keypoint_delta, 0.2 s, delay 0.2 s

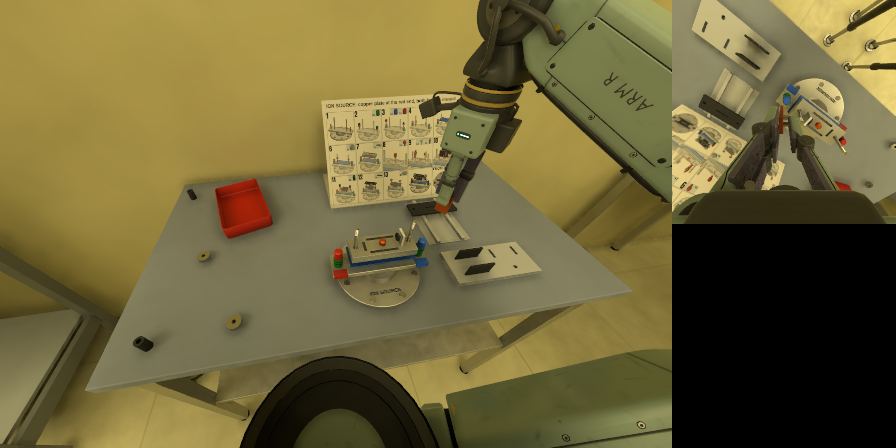R 197 252 326, 2 100 3, -70 3 -72, 11. Base. Head 2 45. Camera 1329, 0 71 70, 100 0 0

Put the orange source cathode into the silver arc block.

R485491498486501501506500498 B500500500
